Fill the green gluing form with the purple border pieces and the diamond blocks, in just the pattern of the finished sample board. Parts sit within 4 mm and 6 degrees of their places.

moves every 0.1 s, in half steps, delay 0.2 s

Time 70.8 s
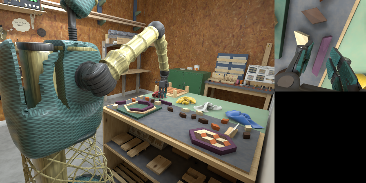C516 R568608601500600500567501574043e530472517

hold
hold
hold
R512512488
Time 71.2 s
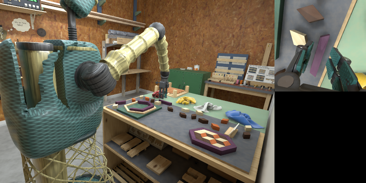C516 R568608601500600500567500574043e530472517

R525526479500500500492
R525534479
R517534485
R507526492
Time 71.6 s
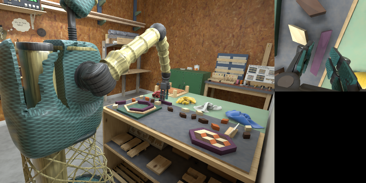C516 R572612598500600500567500574035e533475516

R503514496
R502506499
hold
hold
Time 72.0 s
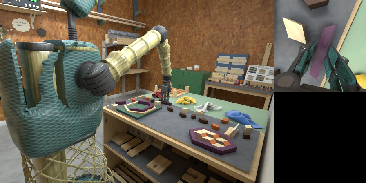C516 R573616597500600500567500574035e534477516

R498498501500500500480
hold
hold
hold
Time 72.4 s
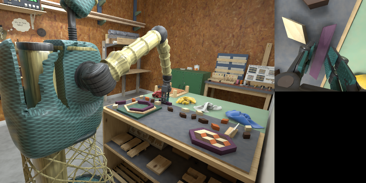C516 R573616597500600500567500574023e534477517

R500498500
R499480498
R499460498
R500444500
R500444500e496470482
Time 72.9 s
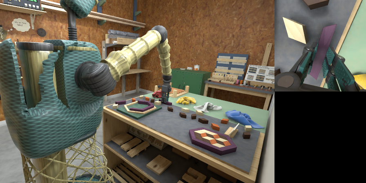C516 R573612597500600500567500574023e533474515

R500464500
hold
hold
hold
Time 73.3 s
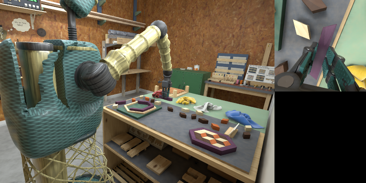C516 R573604596500600500567500574023e532470513

R493490499500496500500
R483480493500490500500
R460474482500478500500
R434478470500466500500
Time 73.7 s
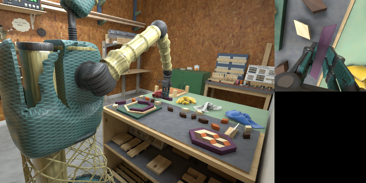C516 R572603596500600500566500576023e532468512

R415486461500452500500e487454469
R403492456498440501500e492458464
R400498455498432501500e495464467
R401500457499426503500
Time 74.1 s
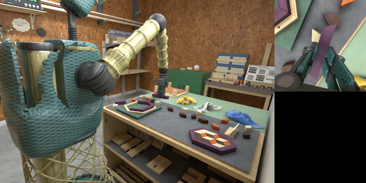C516 R557600590501600501541499591023e528458505

R404500457499426503500
R408498458498426501500
R407500458498426501500e500482478
R404500457499428503500e503486479
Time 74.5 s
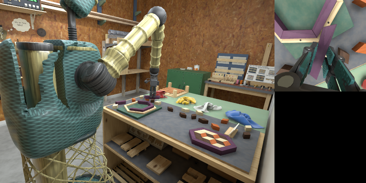C516 R533600579501600500480500598023e526451500

R401500457499430503500e497486484
R401500457498434501500e490486489
R408504460498446501500e486488498
R421508465498460501500e483490506
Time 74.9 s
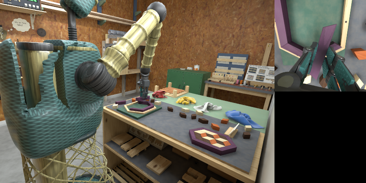C516 R514600571500600500437500578023e525447496

R446514475498474501500
R472514487501486502500
R488510494501494502500
hold
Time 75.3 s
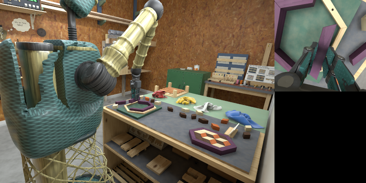C516 R499602565500600500419500558023e521446498

R498500501
hold
hold
R499500503
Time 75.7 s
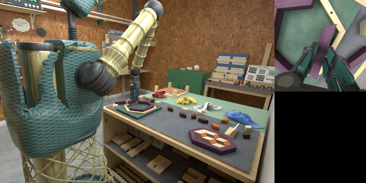C516 R498603564500600500418500557023e521446499

R497504504
R497516504
R499526503
R498534501
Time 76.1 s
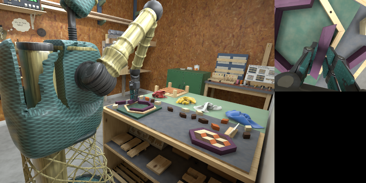C516 R498603565500600500418500557023e520447500

R498532501500502500500
R496522511500512500500
R494510520500520500500
R494504520500518500500e487506515
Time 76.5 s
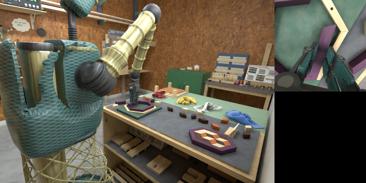C516 R498611566500600500420500560023e518451506

R495502513500512500514e494504510
R498502505500504500509e500504504
R498502505e503504501
Re502502499
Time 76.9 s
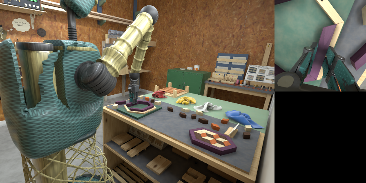C516 R497611569500600500426500568030e516451509

R500496500
R501484497
R501474497
R499480498
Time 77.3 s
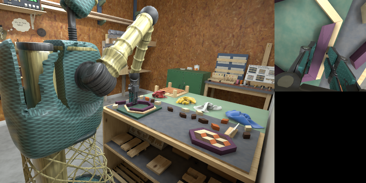C516 R497611569500600500426500567032e516451508

hold
hold
R501500502
R500498500
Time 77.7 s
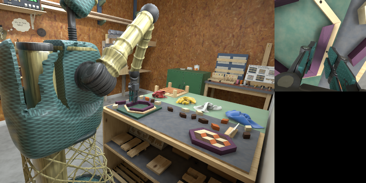C516 R497608569500600500426500567032e517449506

hold
R496496502500502500511
R491488504
R477482511500508500500e483490502
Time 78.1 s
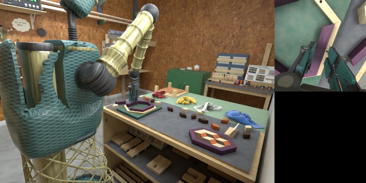C516 R497607569500600500426500567033e516449506

R453482523500516500500e463490516
R430488534500524500500e439492534
R412496543499534498500e420496545
R410504543500536500500
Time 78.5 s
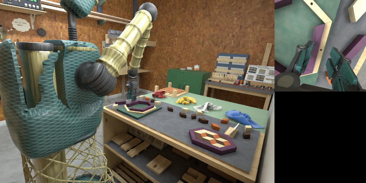C516 R487604574500600500435500576043e508447509

R420510536502530499500
R442514528502520499500e446510535
R465518515500510500500e483516524
R484516508501504502500e502514513
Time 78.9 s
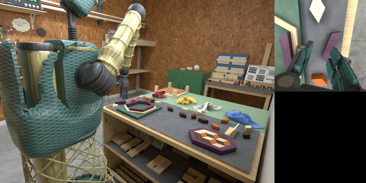C516 R472605581501600500452500588043e492448518

R497506504501502502500
hold
hold
hold
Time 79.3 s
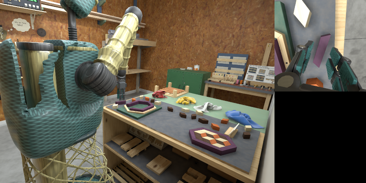C516 R469607583500600500455500589043e492450520

hold
hold
R502500499
hold
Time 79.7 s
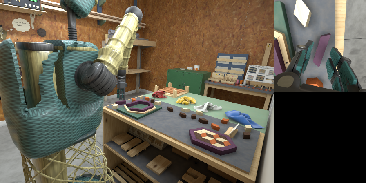C516 R469607583500600500455500589043e492450520

hold
hold
R501512502
R503524505500500500492
R503532505e511524519
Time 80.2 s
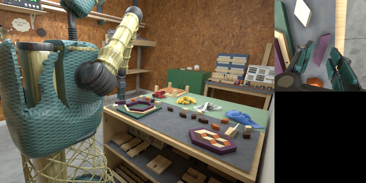C516 R469608583500600500455500589043e492451521

R502532504e523528516
R501524502e517520512
R500512500
R498504501
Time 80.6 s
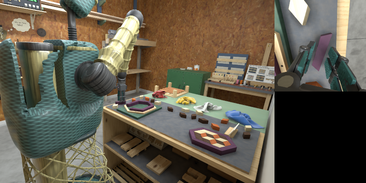C516 R470615584500600500455500589035e496456524

hold
hold
R502500499500500500480
hold
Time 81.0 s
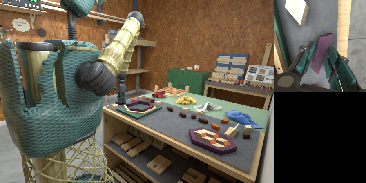C516 R469616584500600500455500589035e495456525

hold
hold
R500496500
R500480500
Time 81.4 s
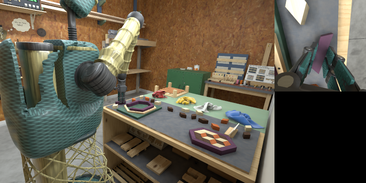C516 R470616584500600500455500589023e495456525

R500460500500500500490
R500448500
R500448500e514474469
R500468500e512484479
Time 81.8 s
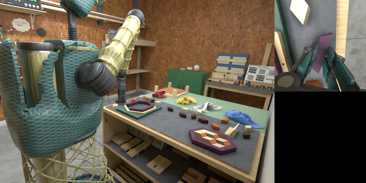C516 R470608584500600500455500589023e496452521

R500488500e505496493
Re502500499
hold
hold
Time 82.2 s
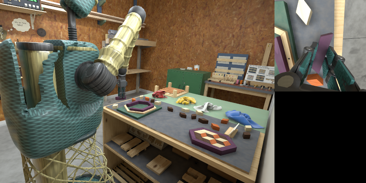C516 R470604584500600500455500589023e498450518

hold
R502490495500494500500
R506480486500484500500
R517476465500466500500
R528480447500450500500e560486453
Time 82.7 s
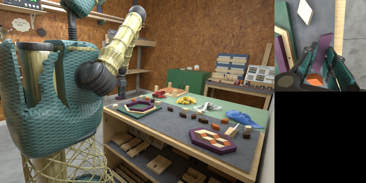C516 R470602583500600500450500586023e499449516

R531486436500438500500e574494451
R532494433498428501500e578500449
R533498435498426501500e577508452
R532500438498426501500e576512450
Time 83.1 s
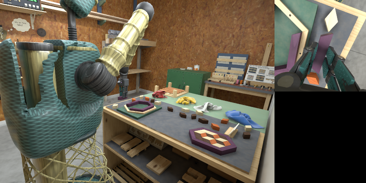C516 R477599568500600501413500550023e513447505

R533500435498424501500e575512448
R534500433497426499500e571514446
R534504433499432498500e565514446
R530508439497444499500
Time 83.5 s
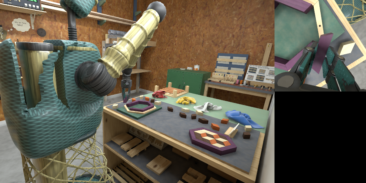C516 R484599556500600500400500502023e530449494

R523512456498460501500
R512514474498478501500
R504508489499490498500
R501502497
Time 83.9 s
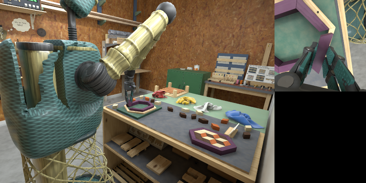C516 R489602545499600500404499471023e538452487

hold
hold
R497502499
R493506499
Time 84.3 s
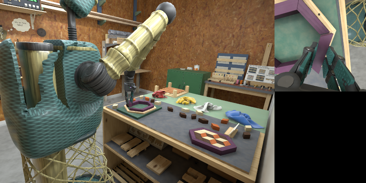C516 R489602545500600500405500470023e538452487

R493514499
R498518501
R506516504
R511512504
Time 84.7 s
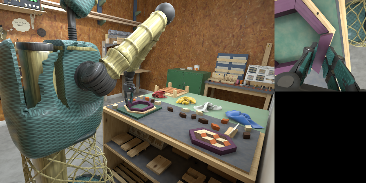C516 R488605545500600500405500470023e537452490

R508510503e510512502
R501510502
R501514502
R500516500
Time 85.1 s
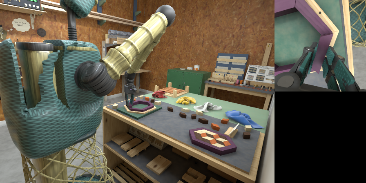C516 R489608545500600500405500470023e538455491

R500512500
hold
hold
hold
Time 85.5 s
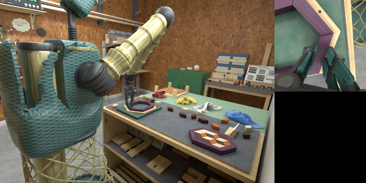C516 R489610545500600500405500470023e537455493

R497506499
R493510499500500500514
R494508501500500500509
hold
hold
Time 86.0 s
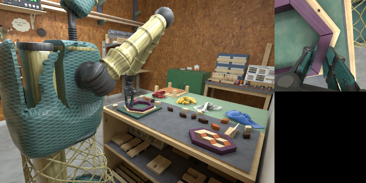C516 R488611545500600500405500470033e536456494

R499496498
R499484498
R500474500
R500480500
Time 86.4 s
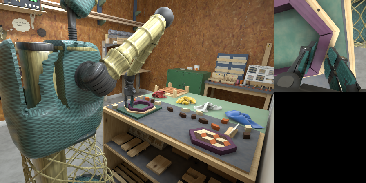C516 R488610545500600500405500470032e536455493

hold
hold
hold
hold
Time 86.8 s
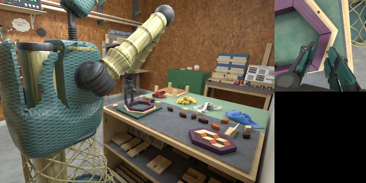C516 R488608545500600500405500470032e537454491

R508490498500502500522
R522482496e524498466
R555480489500504500500e542502444
R588486484500508500500e554506427
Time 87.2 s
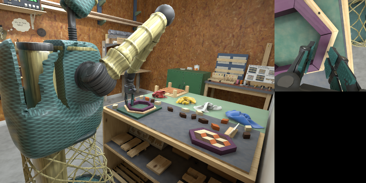C516 R491606545500600500404500471052e539453488

R613492481500510500500e559512416
R625498478500512500500e561518411
R628498476500516500500e557520410
R631498477500518500500e549520417
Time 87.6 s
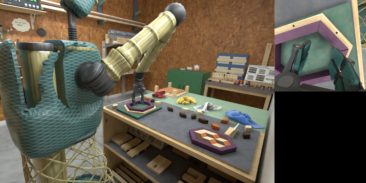C516 R513604541500600500403500478054e552456470

R631500477499518498500e542522422
R631500477499518498500e537524424
R631500477499520498500e534526428
R633498476499520498500e529526435
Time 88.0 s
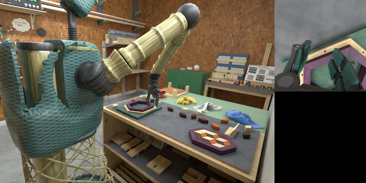C516 R542604535499600500400499491054e562462452

R629498478499520498500e526526443
R629498478499520498500e524528448
R629498478499518498500e521528456
R631500477499516498500e520530464
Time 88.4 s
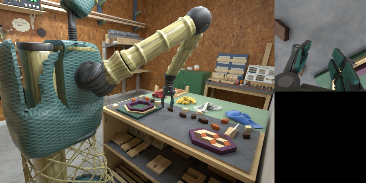C516 R570604530499600500400499506054e568468438

R632498479501516497500e520532468
R628498480501516497500e519534475
R617504481499512498500
R601510484499508498500
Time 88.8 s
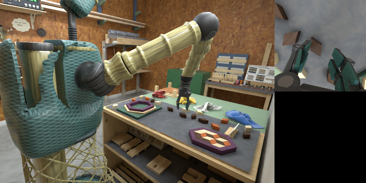C516 R602604524499600500402499519054e573476430

R569514491501506497500
R536516496
R513510500
hold
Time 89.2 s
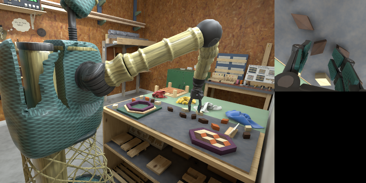C516 R615607522499600500403499523054e576482430

hold
hold
hold
hold
R497498504
